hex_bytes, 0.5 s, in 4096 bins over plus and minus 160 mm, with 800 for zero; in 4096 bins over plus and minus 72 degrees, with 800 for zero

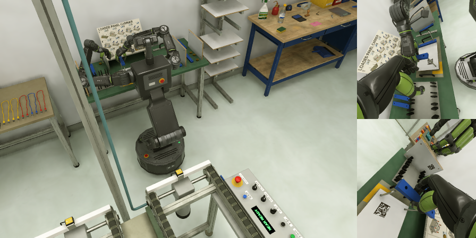R -531 1370 2016, -10 98 20, -91 -1 -41, 25, tips 14 27 124, 21 67 125, 4 67 126, -13 63 121, -28 63 109. L -625 1275 1888, 0 100 0, -62 0 -79, 50, tips 15 -14 124, 21 -79 125, 4 -79 125, -12 -80 122, -28 -82 109. Base. Camera 2442, -1 73 68, 100 1 0

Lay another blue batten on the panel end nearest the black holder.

84582F8917F97FC7EAE708008008008008008008008008008008008008008008008027F57FE8008008007B1800800800800800800800800800800800800800800800800800800
